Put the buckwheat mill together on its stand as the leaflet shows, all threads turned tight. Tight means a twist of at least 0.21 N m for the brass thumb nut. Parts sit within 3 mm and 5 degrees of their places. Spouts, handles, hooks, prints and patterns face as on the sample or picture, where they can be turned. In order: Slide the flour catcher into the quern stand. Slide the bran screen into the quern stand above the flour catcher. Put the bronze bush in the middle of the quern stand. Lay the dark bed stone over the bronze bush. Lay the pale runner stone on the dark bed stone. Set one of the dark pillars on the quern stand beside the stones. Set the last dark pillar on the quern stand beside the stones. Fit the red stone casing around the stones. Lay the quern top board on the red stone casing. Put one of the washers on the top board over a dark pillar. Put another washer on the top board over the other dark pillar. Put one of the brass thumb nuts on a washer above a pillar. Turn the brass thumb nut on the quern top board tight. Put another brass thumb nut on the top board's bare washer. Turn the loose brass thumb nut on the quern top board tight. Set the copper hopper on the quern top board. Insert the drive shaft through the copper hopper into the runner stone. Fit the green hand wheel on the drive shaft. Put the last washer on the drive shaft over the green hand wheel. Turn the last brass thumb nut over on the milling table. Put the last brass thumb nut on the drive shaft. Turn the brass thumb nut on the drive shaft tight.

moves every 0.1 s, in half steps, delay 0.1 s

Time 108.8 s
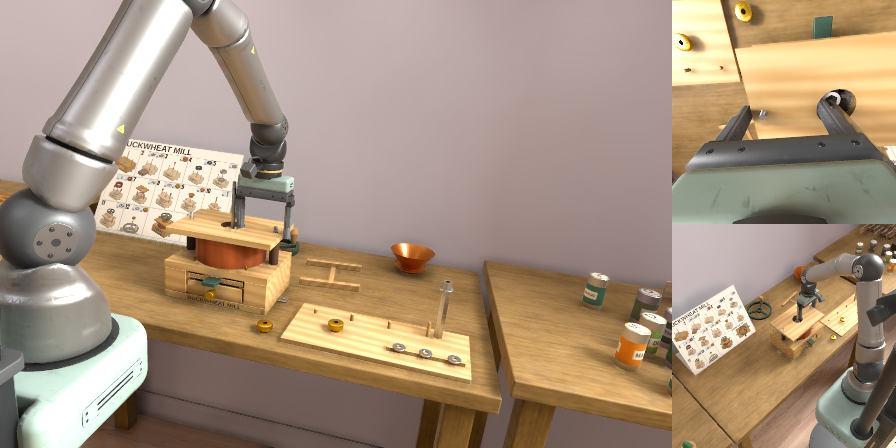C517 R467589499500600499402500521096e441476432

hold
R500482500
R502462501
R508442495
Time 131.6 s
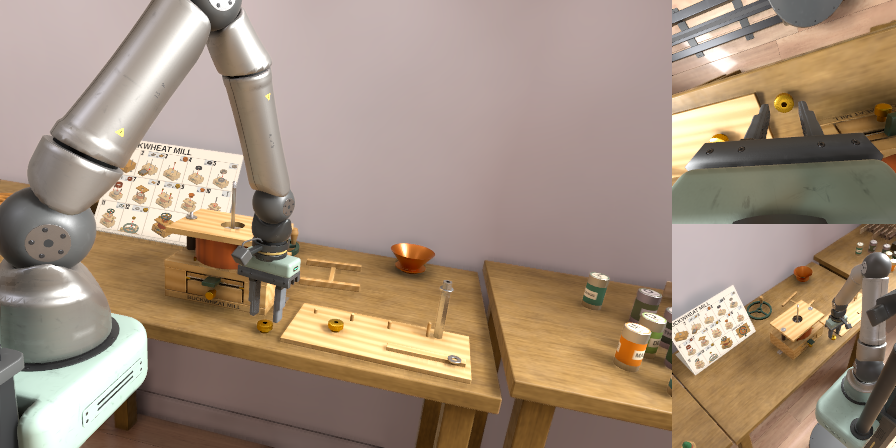C517 R475618461500600500408500539041e451479428

R500518500
R499522502500498500500
R500522500
R500518500
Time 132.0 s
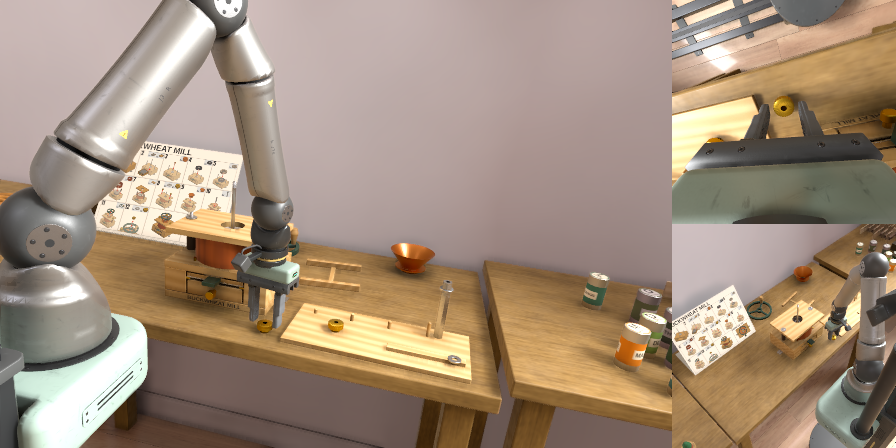C517 R475622461500600500408500538041e454481431

R500516500
hold
R500502500
R500500500500500500460
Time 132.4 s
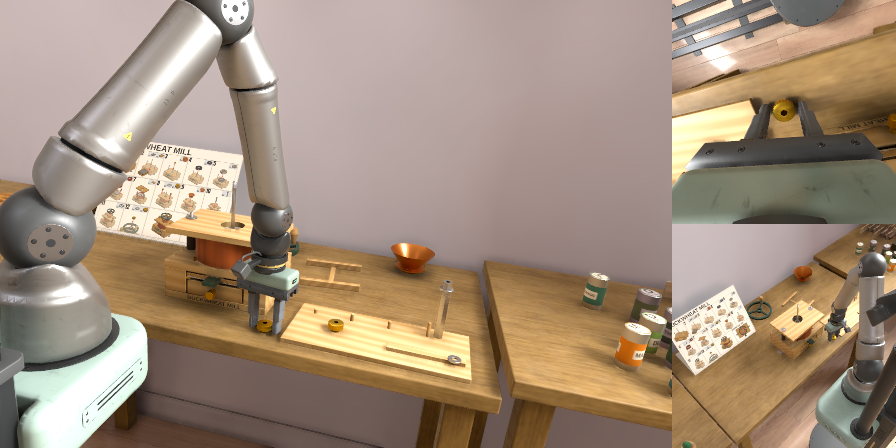C517 R475624461500600500408500538041e455482433

hold
hold
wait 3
R500480500500494500500
R500458500500486500500
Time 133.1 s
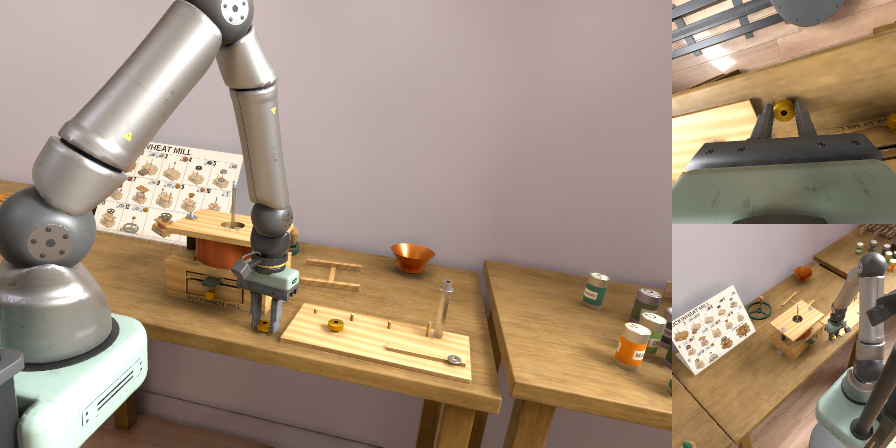C517 R475624461500600500407500537030e454481431

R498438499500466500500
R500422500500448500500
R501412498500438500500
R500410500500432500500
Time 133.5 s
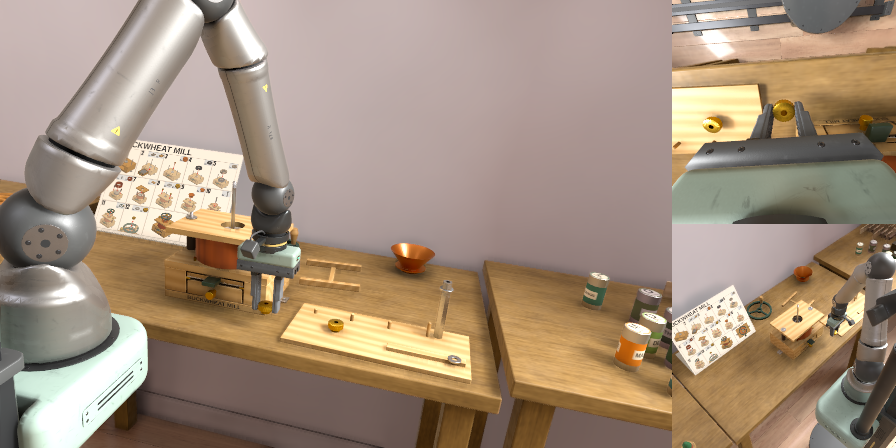C517 R475609461500600500400500508030e445473419

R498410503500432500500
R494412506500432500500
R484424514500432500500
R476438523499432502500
